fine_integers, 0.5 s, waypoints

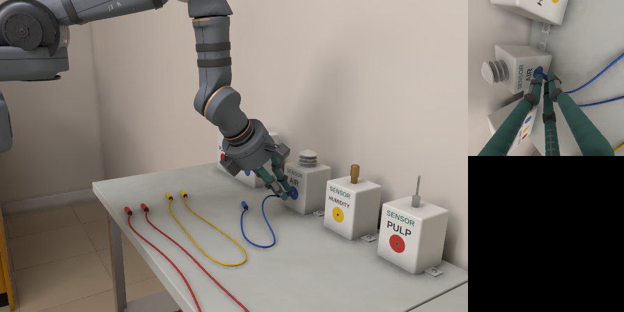R 703 -61 59, 63 9 -77, -38 -83 -41, 15. Base. Camera 133 -790 403, 49 83 -27, 86 -51 1
70291,-6057,5882,-26160,7491,-8988,1467,0,0,0

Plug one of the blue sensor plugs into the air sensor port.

72311,-6217,6171,-25882,7484,-9542,824,-43,0,0
